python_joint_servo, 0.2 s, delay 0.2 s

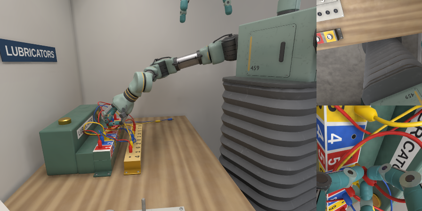R joints 71 46 -86 102 65 -108 135, 613 -347 141, 55 -44 -71, 53 -47 70, 11, tips 0 -17 146, 11 -1 143, -13 2 145. L joints 130 9 -85 84 -97 129 -54, 383 -22 519, 0 0 -100, 0 -100 0, 142, tips 0 82 147, 71 -41 147, -71 -41 147. Torso joints 473. Base. Camera 713 440 384, -39 -89 -23, -91 40 -3
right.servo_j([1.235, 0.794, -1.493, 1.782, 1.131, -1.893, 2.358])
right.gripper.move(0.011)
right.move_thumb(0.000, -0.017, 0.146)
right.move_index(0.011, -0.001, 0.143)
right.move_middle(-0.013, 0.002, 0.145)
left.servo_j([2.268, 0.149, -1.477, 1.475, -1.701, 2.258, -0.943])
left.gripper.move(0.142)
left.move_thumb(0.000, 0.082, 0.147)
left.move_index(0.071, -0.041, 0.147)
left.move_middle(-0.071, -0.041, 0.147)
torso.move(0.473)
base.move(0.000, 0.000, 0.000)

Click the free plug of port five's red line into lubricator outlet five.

right.servo_j([1.233, 0.798, -1.492, 1.781, 1.125, -1.885, 2.353])
right.gripper.move(0.000)
right.move_thumb(0.000, -0.014, 0.145)
right.move_index(-0.006, -0.002, 0.134)
right.move_middle(0.005, -0.002, 0.135)
